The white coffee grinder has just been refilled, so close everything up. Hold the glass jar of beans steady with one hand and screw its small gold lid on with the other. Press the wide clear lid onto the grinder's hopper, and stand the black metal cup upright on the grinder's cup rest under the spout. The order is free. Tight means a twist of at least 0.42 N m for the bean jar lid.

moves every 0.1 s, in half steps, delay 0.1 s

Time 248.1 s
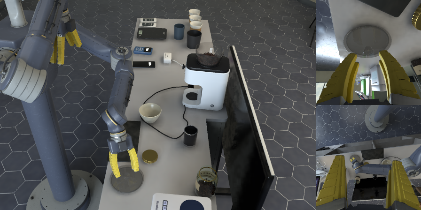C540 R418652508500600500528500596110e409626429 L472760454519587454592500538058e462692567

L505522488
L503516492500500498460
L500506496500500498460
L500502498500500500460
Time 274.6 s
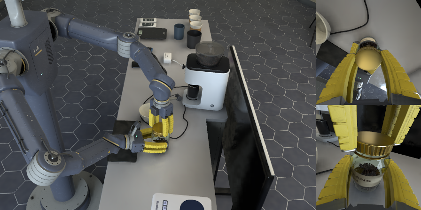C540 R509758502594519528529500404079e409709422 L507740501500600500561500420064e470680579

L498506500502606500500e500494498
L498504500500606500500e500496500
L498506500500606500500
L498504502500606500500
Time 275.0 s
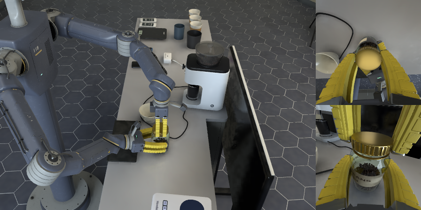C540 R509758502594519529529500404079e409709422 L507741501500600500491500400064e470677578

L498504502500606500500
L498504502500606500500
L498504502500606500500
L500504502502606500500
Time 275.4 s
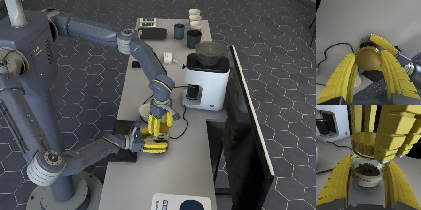C540 R509758502594519528529499404079e409709422 L507741501500600500432500427064e470675579

L500504502502606500500
L500504502500606500500
L500504502500604500500
L500504502500606500500e502500502
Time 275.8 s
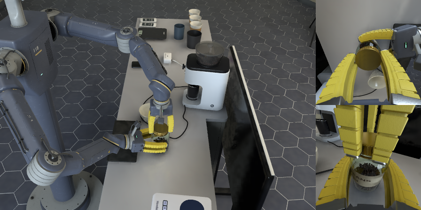C540 R509758502594520528529499404079e409709422 L507741501500600500400500502064e470672578

L500504502500606500500
L500504504500606500500
L502504504500604500500
L502504502500596500500
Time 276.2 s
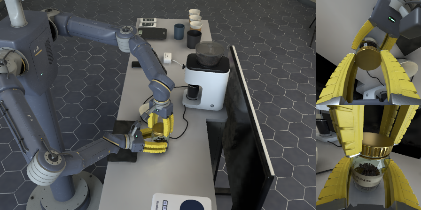C540 R509758502594520528529499404079e409709422 L507741501500600500428500569064e470671578

L502504502502588500500
L502504502500574498500
L502504502500562498500
L502504502500550500500
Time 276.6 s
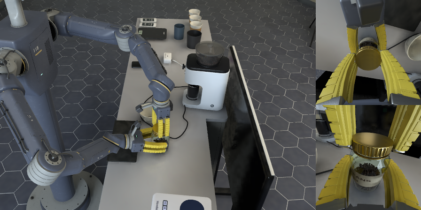C540 R509758502594520527528500404079e409709422 L507741501500600500476500597064e469669577

L502504502500538500500
L502504502500524500500
hold
hold
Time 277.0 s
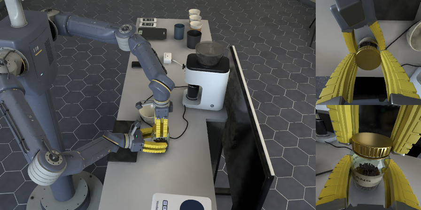C540 R509758502595520525525500403079e409710422 L507741501500600500493500600063e469669578

hold
R500502500500490500529 L500504502500510500522
hold
hold
L500502502
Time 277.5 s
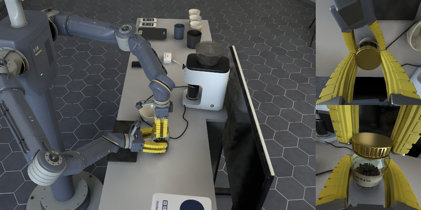C540 R509758502595519526526500403079e409710422 L507741501500600499494501600068e469669578

hold
hold
hold
hold
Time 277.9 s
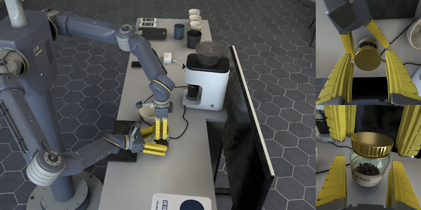C540 R509758502594519529529500404110e408709422 L507742501500600500497500600085e469669578

R494498500 L500494500
R484494497 L500486500
R465486489 L500470498
R445478482 L500450498
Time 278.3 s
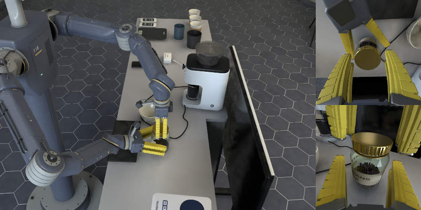C540 R508758501594519529530500404110e407709421 L507740501500600500498500600085e469668578

R426470476 L500428498
R412460473e435470455 L500410500
R410454473e431464455 L500406500502498500500
R418454474e433466459 L500414500
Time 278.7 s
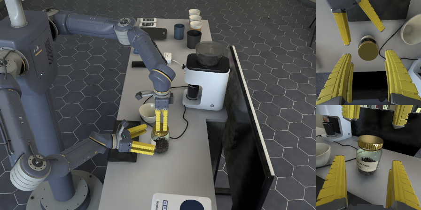C540 R494752497594520529529500404110e397705413 L507727501500600499498501600085e469660578

R435462479 L500436500
R455474485 L500456500500498500500
R475486492 L500476500
R490494497 L500490500
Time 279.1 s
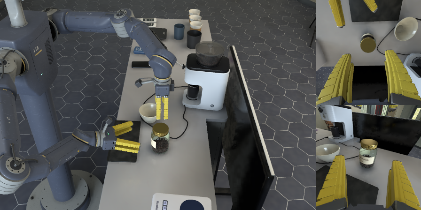C540 R480744493594520529529500404110e385699406 L507713501500600500497500600085e466651577

hold
hold
hold
hold
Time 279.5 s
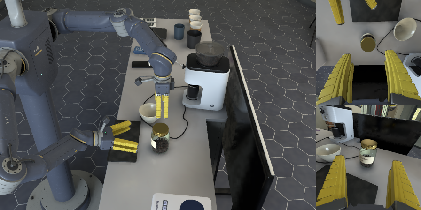C540 R478743492594519529530500404110e384698406 L507711501500600500496500600085e466650577

hold
hold
hold
hold
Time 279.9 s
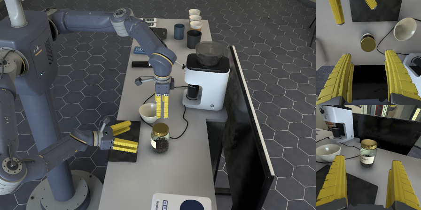C540 R478743492594519529530500404110e384698406 L507711501500600500496500600085e466650577

hold
hold
hold
hold
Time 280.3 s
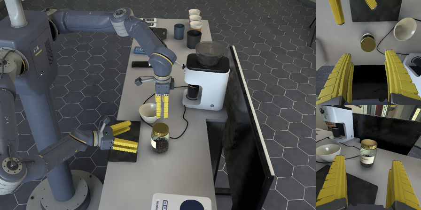C540 R478743492594519529530500404110e384698406 L507711501500600500496500600085e466650577

done
